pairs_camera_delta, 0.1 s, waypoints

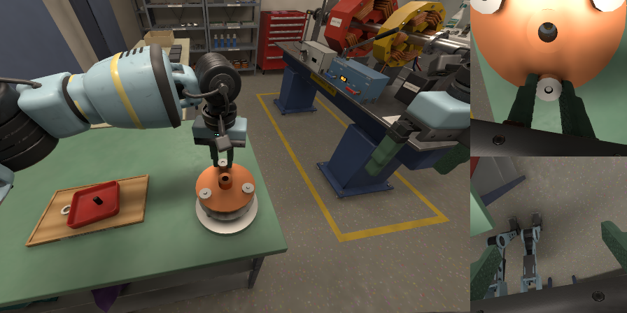R 292 17 294, 0 71 70, 100 -2 2, 110. L -31 14 451, 0 71 71, -100 -7 7, 25. Base. Camera 450, 0 -71 -70

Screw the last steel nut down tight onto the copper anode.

R: position x=+0 y=+0 z=+0 rotation rx=+0.3 ry=+0.0 rz=+0.0 | L: position x=+0 y=+1 z=+1 rotation rx=+0.0 ry=+24.5 rz=+24.4 grip=-25 | base forward=+0 left=+0 turn_left=+0.0
